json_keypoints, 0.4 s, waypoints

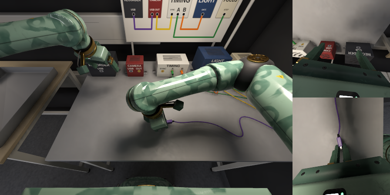R 364 -76 35, 7 -41 -91, -99 -16 -1, 11. L 575 185 155, 40 -13 -91, 26 97 -2, 100. Base. Head 0 52. Camera 163 0 463, 61 0 -79, 0 -100 0
{"right": {"points": [355.1, -25.8, 143.9, 379.2, -73.1, 35.2, 348.8, -77.9, 34.9]}, "left": {"points": [527.0, 200.4, 263.5, 591.0, 242.7, 153.5, 560.0, 126.9, 156.3]}, "base": [0.0, 0.0, 0.000], "head": [0.001, 0.909]}

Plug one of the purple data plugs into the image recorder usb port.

{"right": {"points": [391.1, -5.2, 197.6, 379.6, -53.5, 87.9, 360.1, -50.1, 90.3]}, "left": {"points": [500.3, 217.0, 270.2, 559.1, 234.8, 154.5, 527.5, 136.0, 170.9]}, "base": [0.1, 0.0, 0.000]}
